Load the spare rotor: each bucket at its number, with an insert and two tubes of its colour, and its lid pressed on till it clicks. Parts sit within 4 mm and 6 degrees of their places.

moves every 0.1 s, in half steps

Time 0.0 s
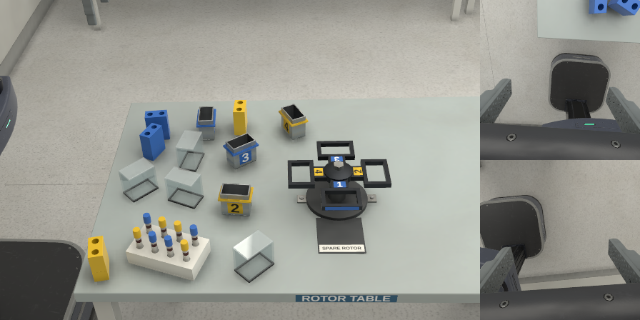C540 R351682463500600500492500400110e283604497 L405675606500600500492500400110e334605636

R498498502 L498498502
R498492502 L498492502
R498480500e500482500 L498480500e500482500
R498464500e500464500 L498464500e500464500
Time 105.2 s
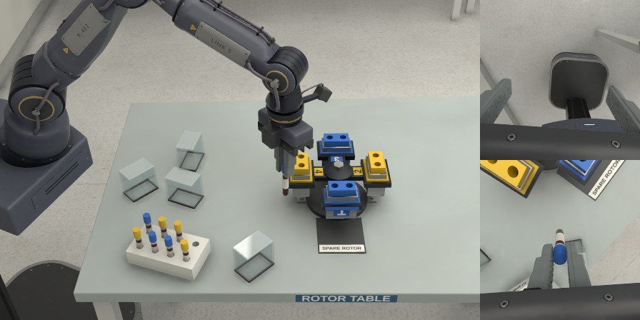C540 R515707489500600500560500420014e448616518 L344666651500600500589500455110e288596597

R603476526500486498500
R590482520500488498500
R576490518500490498500
R558498515500492498500
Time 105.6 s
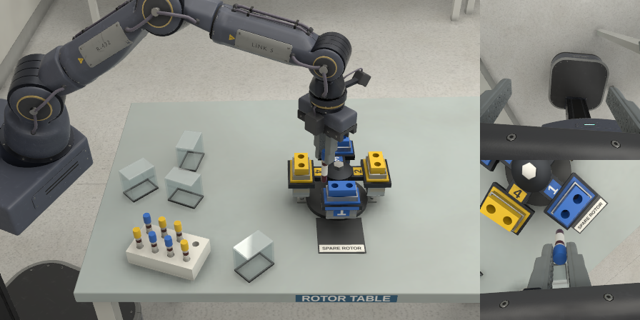C540 R534705494500600500566500425014e459630518 L344666651500600500589500455110e288595597

R543504511
R523504506500498498500
hold
hold
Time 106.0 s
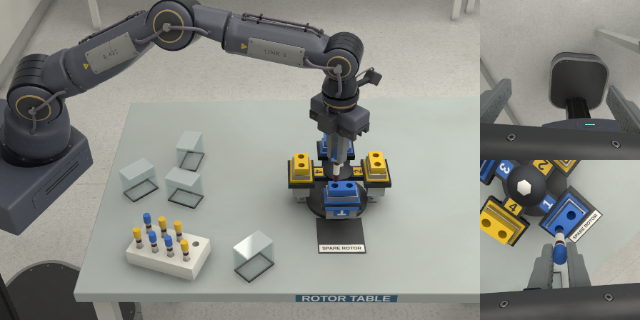C540 R538706495500600500568500426014e463638517 L344666651500600500589500455110e288595597

hold
hold
R498508500
R496518499500498500500
R496528499
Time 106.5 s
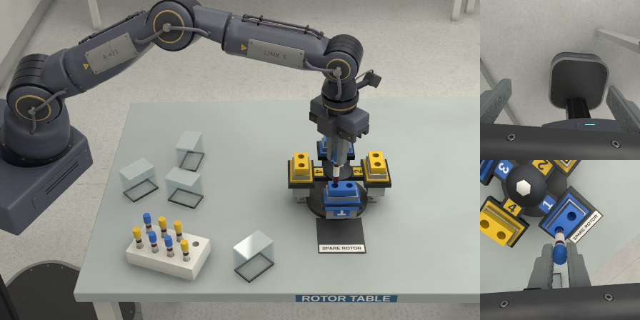C540 R538708495500600500568500427014e463638517 L344666651500600500589500455110e288595597

R496532499
R498540500
R498544500
R496540499
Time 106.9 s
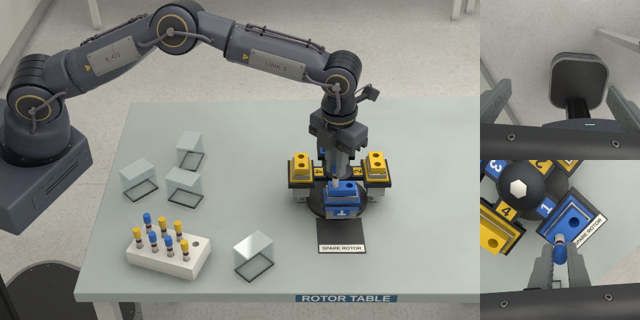C540 R538716495500600500568500427014e465641517 L344666651500600500589500455110e288595597

R496526499
R498510500
hold
hold
R496498497500500500510
